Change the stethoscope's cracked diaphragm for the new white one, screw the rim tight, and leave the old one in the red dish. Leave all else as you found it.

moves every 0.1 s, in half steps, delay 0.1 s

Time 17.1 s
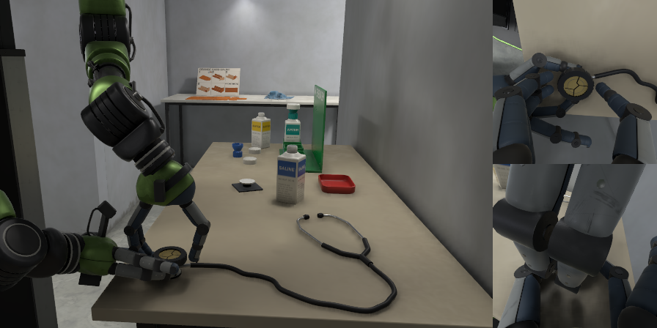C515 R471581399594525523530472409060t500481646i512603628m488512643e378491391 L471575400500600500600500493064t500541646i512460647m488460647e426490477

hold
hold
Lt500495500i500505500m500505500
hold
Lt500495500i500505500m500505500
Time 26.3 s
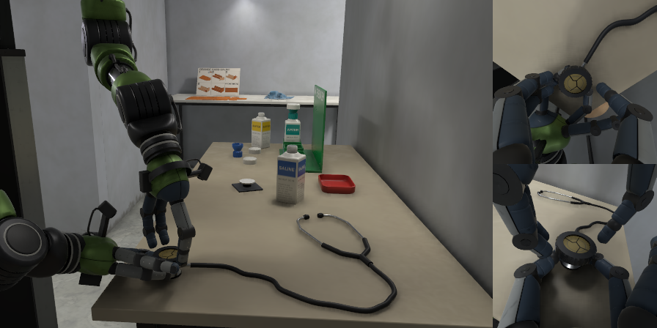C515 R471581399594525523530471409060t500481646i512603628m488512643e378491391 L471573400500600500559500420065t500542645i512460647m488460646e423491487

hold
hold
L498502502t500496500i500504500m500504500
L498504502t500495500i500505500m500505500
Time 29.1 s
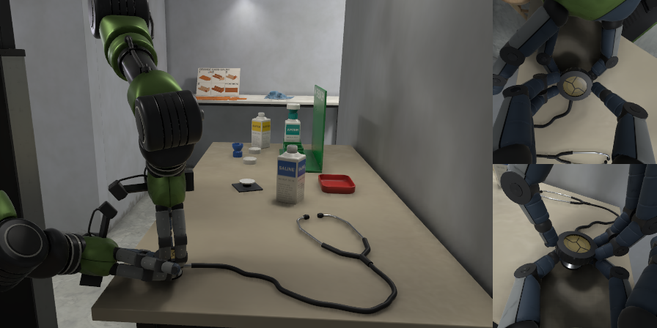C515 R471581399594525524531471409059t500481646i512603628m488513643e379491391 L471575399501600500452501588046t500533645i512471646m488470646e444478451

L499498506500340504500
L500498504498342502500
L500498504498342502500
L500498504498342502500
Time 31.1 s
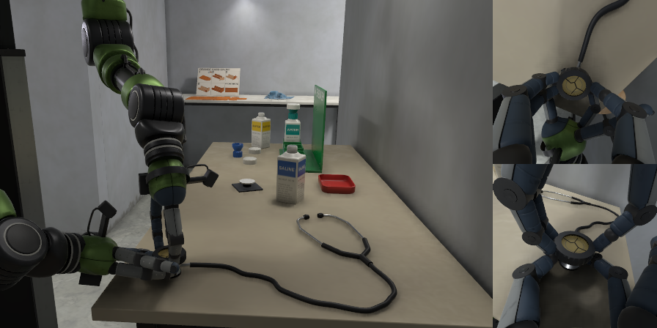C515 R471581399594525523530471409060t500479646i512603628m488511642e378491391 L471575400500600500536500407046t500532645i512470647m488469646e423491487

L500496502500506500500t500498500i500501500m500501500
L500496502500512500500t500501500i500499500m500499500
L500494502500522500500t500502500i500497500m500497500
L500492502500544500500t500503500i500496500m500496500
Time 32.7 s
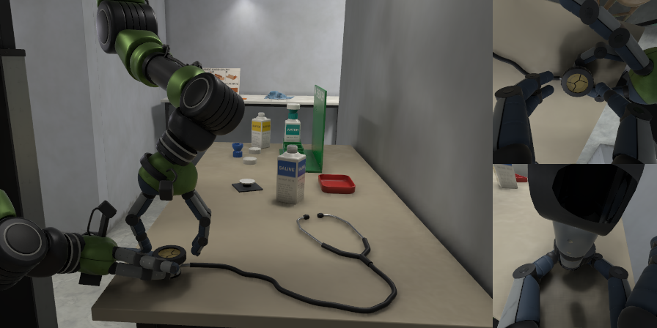C515 R471581399594525523530471409060t500479646i512603628m488510642e378491391 L472572399501600499401501516063t500541645i512460647m488460646e442483462

L496498500502652502500
L494498499502652500500
L496496500502652500500
L494496501502652500500
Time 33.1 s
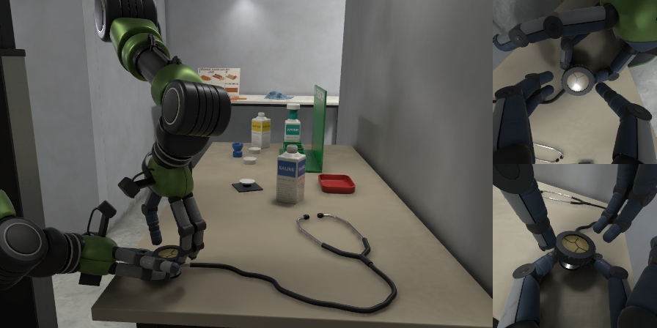C515 R471581399594525523530471409060t500479646i512603628m488510642e378491391 L471572399500600499444501583064t500541645i512460647m488460646e443479453

L496496502502652500500
L496498504502652500500
L496498504502652500500
L496498504500652498500
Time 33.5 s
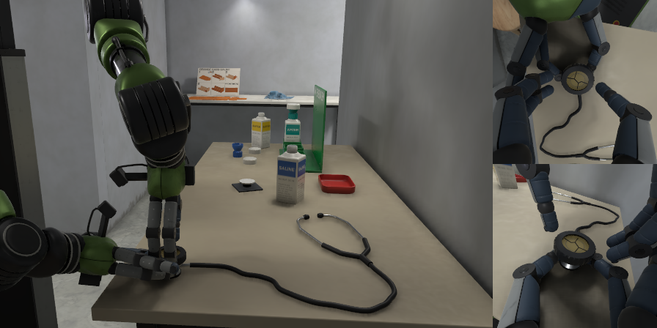C515 R471581399594525523530471409060t500479646i512603628m488510642e378491391 L471572399499600499522501597064t500541645i512460647m488460646e436481455

L495498506500652498500
L497502506500652498500
L497504506500650498500
L499506506500636498500
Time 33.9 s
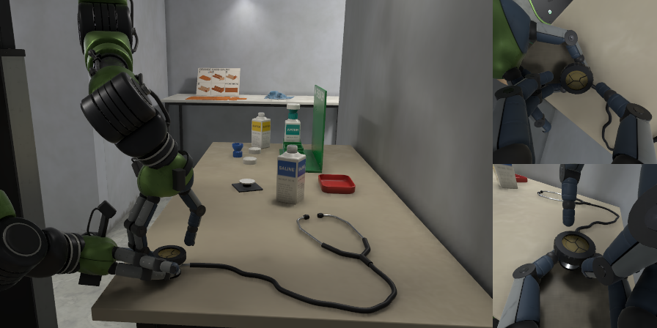C515 R471581399594525523530471409060t500479646i512603628m488510642e378491391 L471572399499600500586501550064t500541645i512460647m488460646e429487467

L499506506500614498500
L500504504500584498500
L500502504498554498500
L500500502498530498500
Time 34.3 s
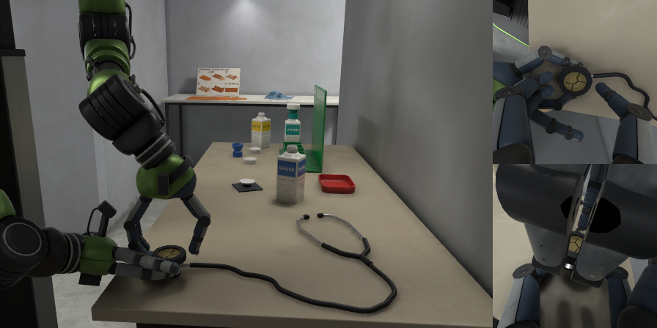C515 R471581399594525523530471409060t500479646i512603628m488510642e378491391 L471573399500600501600500499064t500541645i512460647m488460646e426489476

hold
hold
hold
L498500502
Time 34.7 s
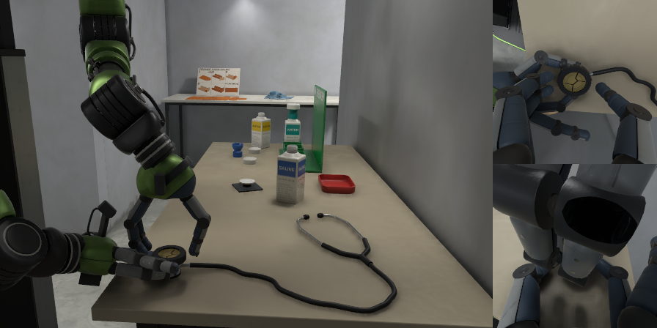C515 R471581399594525523530471409060t500479646i512603628m488510642e378491391 L471573399500600500600500494063t500541645i512460647m488460646e425490477

hold
Lt500497500i500503500m500503500
L498502502t500495500i500505500m500505500
L498506504t500495500
L498508504t500495500i500505500m500505500
L498508504t500495500i500505500m500505500
Lt500495500i500505500m500505500
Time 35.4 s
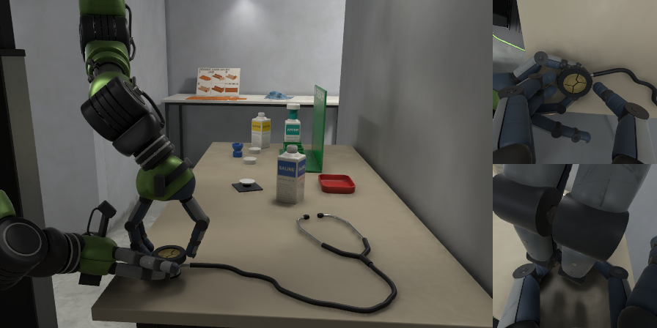C515 R471581399594525523530471409060t500479646i512603628m488510642e378491391 L471574400500600500600500494053t500535646i512465647m488466646e425490477

L498504502t500501500i500506500m500505500
L498504502500496500500t500501500i500506500m500501500
L498502502500488500500t500496499i500502499m500501499
L498500502500466500500t500489498i500504499m500504499
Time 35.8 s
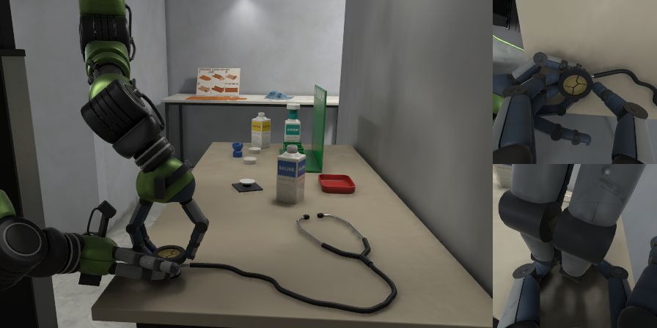C515 R471581399594525523530471409060t500479646i512603628m488510642e378491391 L470575400500600500600500495049t500535646i512470647m488469647e425490477

L500500502500440500500t500485497i500507498m500508499
L498500500500406500500t500485497i500509498m500510499
L498500500500376500500i500510498m500510498
L498500498500358500500
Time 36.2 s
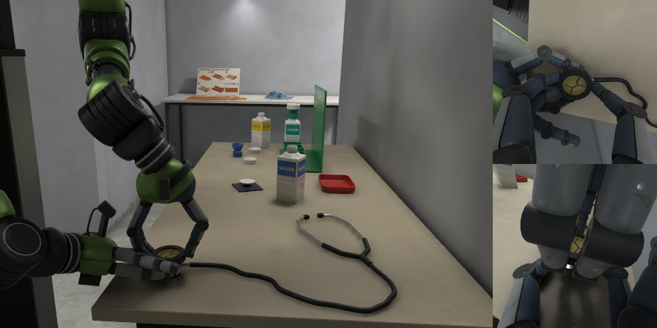C515 R471581399594525523530471409060t500479646i512603628m488511642e378491391 L470575400500600500596500528046t500533645i512470646m488469646e428488470

Rt500503499 L500498498500348500500
Rt500504499 L500498498502344500500
Rt500506498 L502498500502344500500
Rt500509498 L502498498502344500500m500508499
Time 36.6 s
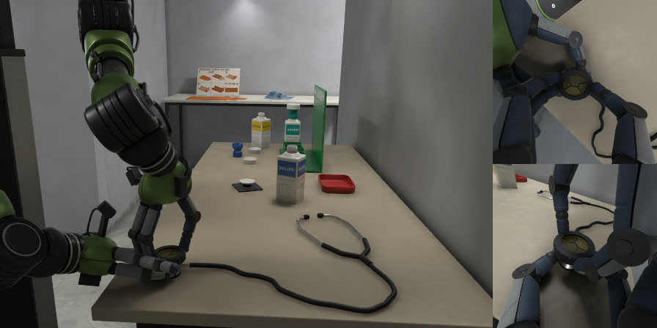C515 R471581399594525523530471409062t500478646i512603628m488509642e378491391 L470575400500600499546501589046t500533645i512471646m488471646e435482456

Rt500512497 L502498500502344500500i500508498
Rt500515496 L502498500502342502500
L502498500500342502500
L504498502500342502500
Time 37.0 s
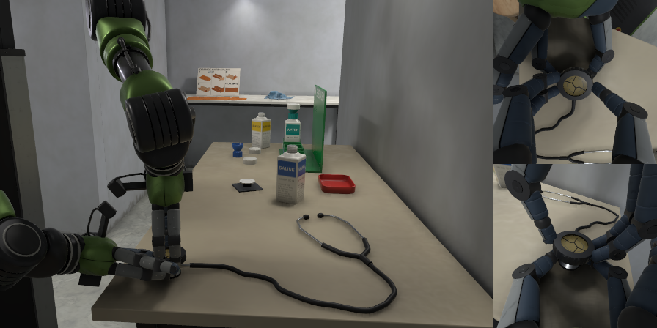C515 R471581399594525523530471409061t500478646i512603628m488510642e378491391 L471575400501600500465500594046t500533645i512471646m488470646e442478451

L502498502500342502500
L502498504500342502500
L502498502498342502500
L500498504498342502500
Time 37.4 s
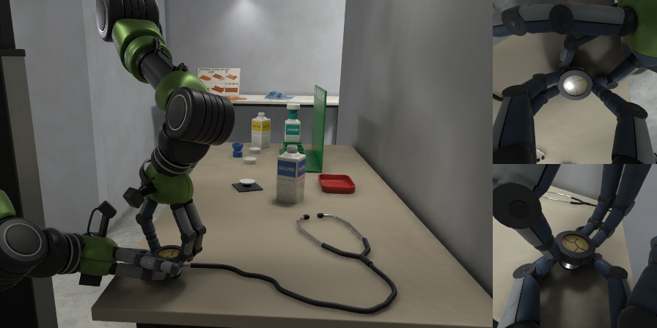C515 R471581399594525523530471409061t500479646i512603628m488510642e378491391 L471575400501600501407500537046t500533645i512470646m488470646e444481459

L500498504498342500500
L500498504498342500500
L500498504498342500500
L498498504496342500500
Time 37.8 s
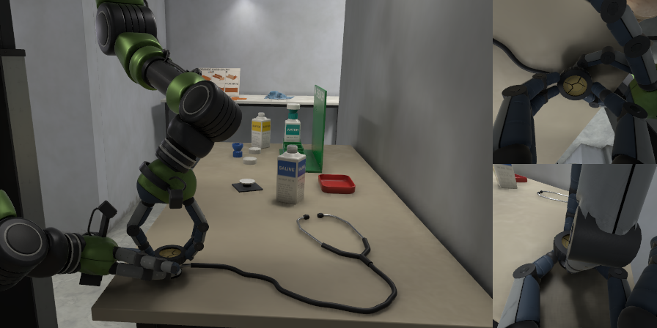C515 R471580399594525523530471409061t500479647i512603628m488510642e378491391 L471575400500600501410501456046t500533645i512470646m488470646e436487472

L498498504496342500500
L496498502496350498500
L498498502496358498500
L498498500496370498500
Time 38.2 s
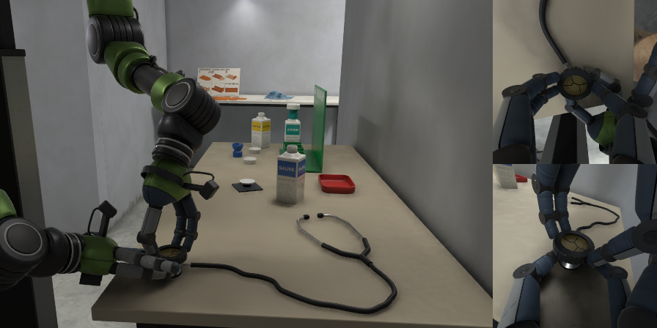C515 R471581399594525523530471409061t500478647i512603628m488510642e379491391 L471575401499600502472502404046t500533645i512470646m488470646e427490483

L498500500496386498500
L498498498496414498500
L498496498496448498500
L500494500
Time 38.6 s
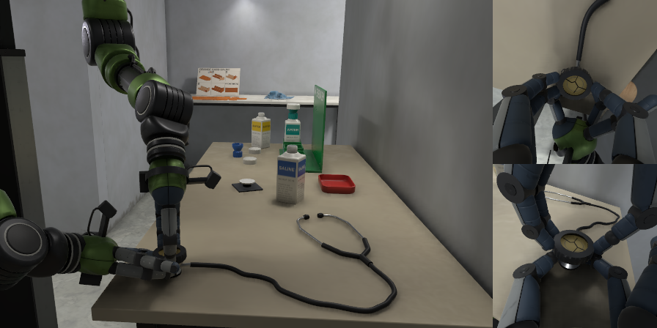C515 R471581399594525524530471409061t500478647i512603628m488510642e378491391 L471575400499600501530501405046t500533645i512470646m488470647e424491487

L500490500
L500486502
L498482502i500510498m500510497
L498484502
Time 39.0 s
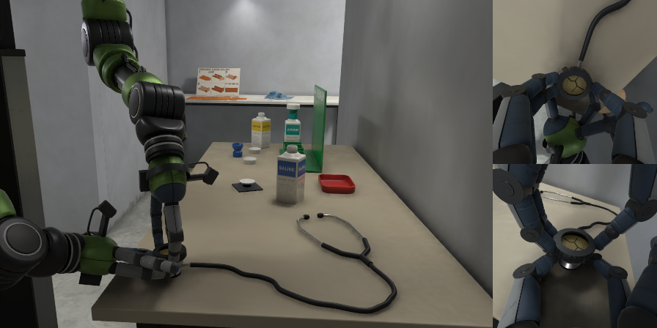C515 R471580399594525523530471409061t500478647i512603628m488510642e378491391 L471573400500600500536500407046t500532645i512469646m488469647e423491488

L498488500
L500492500
L500494500
hold
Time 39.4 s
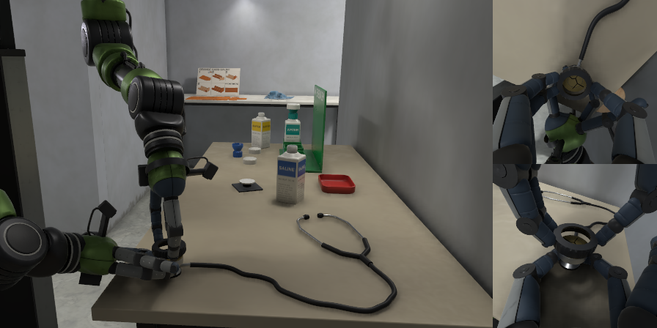C515 R471580399594525523530471409061t500478647i512603628m488510642e378491391 L471571400500600500536500407046t500532645i512469646m488469646e423491488

hold
hold
Rt500491500m500501499
Rt500484499m500509498
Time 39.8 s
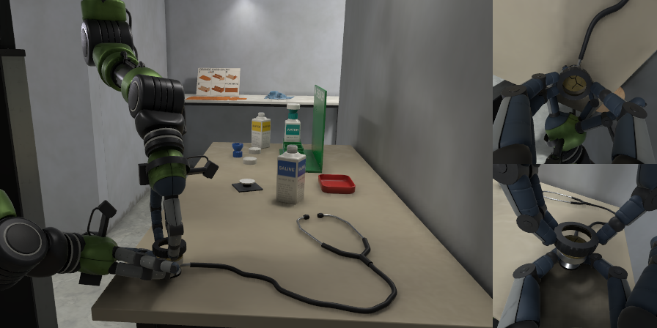C515 R471580399594525523530471409062t500477647i512603628m488509642e378491391 L471571400500600500536500407046t500532645i512469646m488469646e423491488

Rt500482498
Rt500482497m500509497
Rt500489499m500510498
Rt500497501m500513499
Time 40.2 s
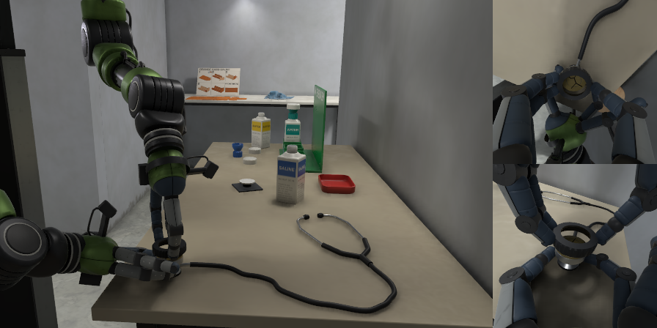C515 R471580399594525523530472409084t500461644i512603628m488519639e378491391 L471571400500600500536500407046t500532645i512469646m488469646e423491488

Rt500501502m500515502
Rm500503503
Rt500500501m500496503
Rm500492501
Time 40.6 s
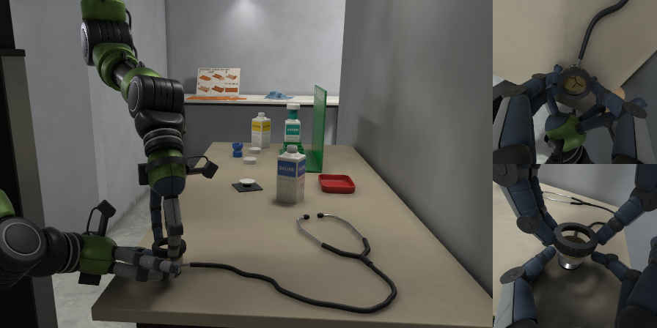C515 R471580399594525524530472409086t500462646i512603628m488528642e378491391 L471571400500600500536500407046t500532645i512469646m488469646e423491488

Rm500494500
hold
Rm500498500
hold
R498500500 L498496502
R486500496 L498484502
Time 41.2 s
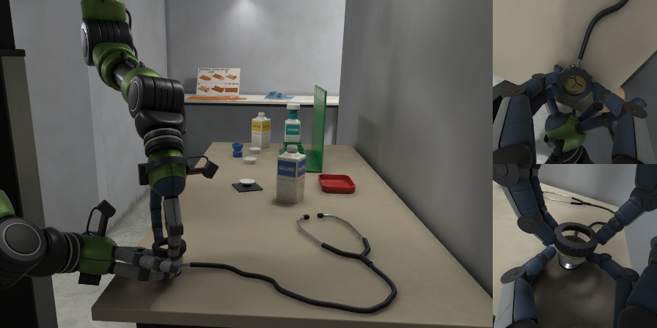C515 R471580399594525524531472409083t500462646i512603628m488522642e378491391 L471571400500600500536500407046t500532645i512469646m488469646e423491488

R473498493 L498472502
R459496491t500499500 L498458500
R451494490t500498500 L498450500
R445488488 L498450502
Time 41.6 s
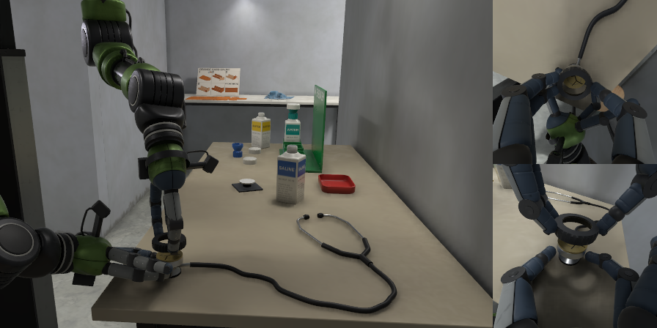C515 R467580398594525524530472409084t500462646i512603628m488522642e374491393 L471567400500600500536500407046t500532645i512469646m488469646e422491490

R447484488 L498454502
R459486491m500500503 L500468502
Rm500499504
L500492502
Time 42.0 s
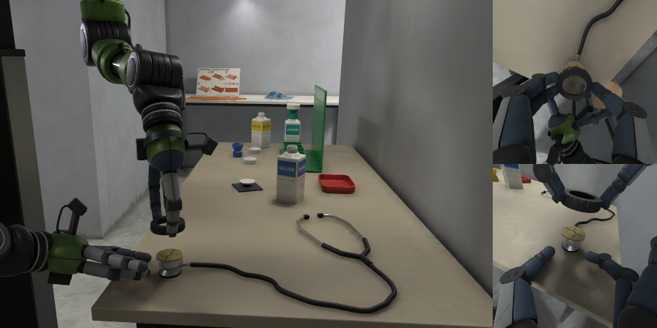C515 R459578396594525524530471409085t500460646i512603628m488523643e369491397 L471560400500600499536500407046t500532645i512469646m488469646e421491491

Rm500499502
hold
R498500502
R498498502500500502500t500498496i500472517m500514498 L502496504
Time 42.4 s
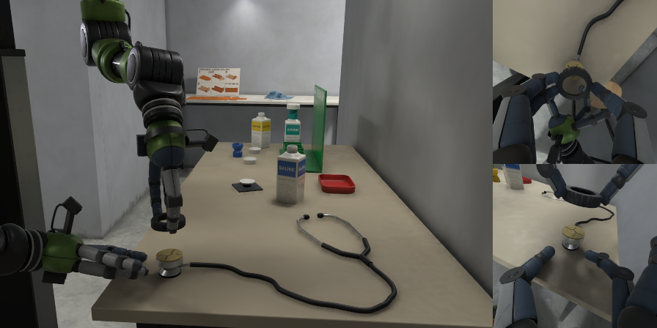C515 R459578396594525523530471409085t500460646i512603628m488522646e368491397 L471560400500600500536500407046t500532645i512469646m488469646e421491491

R498486500501500510500t500506483i500459518m500510484 L516480518
R500474500503502523500t500507484 L536462534502498500500
R506468501503504541500t500504491i500478505m500505490 L556442553
R512468503504506557500t500502495i500485501m500502496 L569430564
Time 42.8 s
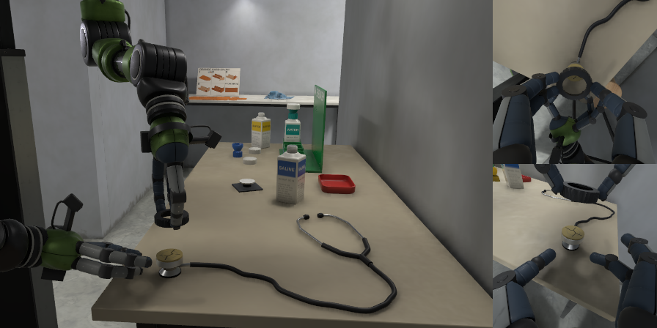C515 R459576396592531523532474409064t500466632i512566646m488530632e364490400 L474557403500600500536500407046t500532645i512469646m488469646e421491492

R520472504502510569500t500501498i500486501m500501499 L577422571
R523474507502512575500i500487500 L580420573
R527476507499516578500i500488499 L580418575
R529476509497518582500i500488494 L580418575
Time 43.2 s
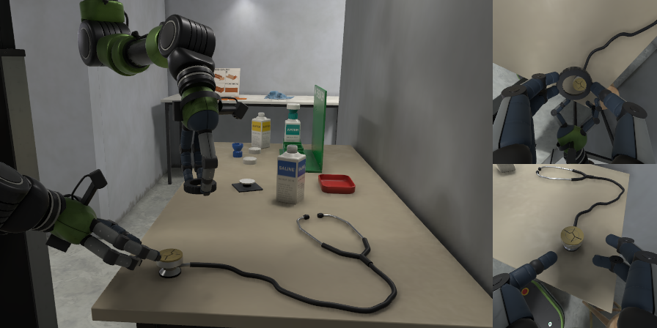C515 R462573397576562520535488407056t500468629i512550647m488532631e360490399 L486545414499600500537500407046t500532645i512469646m488469646e421491493

R533474512494522586500i500487489 L580418577
R535474514492526588500i500490490 L578420575
R534474516488528585500t500504499i500499503m500497499 L572424573
R534474518487528581500t500499500i500501500m500500499 L565430568
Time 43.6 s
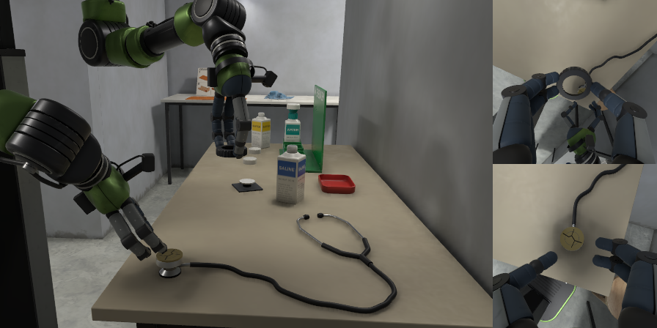C515 R466570398543590512527500404049t500468629i512535636m488532631e370491394 L499533425500600500537500407046t500532645i512469646m488469646e424491491

R528476517486524571500t500501500i500499499m500499500 L554440558
R521478514488520557500t500504499i500494495m500497500 L543452547
R513484510491514541500t500509497i500492496m500494499 L527468531
R505488507495510526500t500498500i500497493m500501500 L514480518500502498500
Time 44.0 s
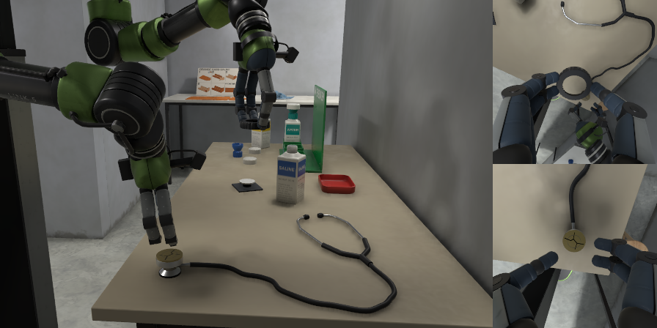C515 R470567400508600501514500401043t500471629i512533636m488529630e386491391 L508524434499600500537500407046t500532645i512469646m488469646e428491489

Ri500500495
hold
Rt500497501 L498498500500500500500
L498500500
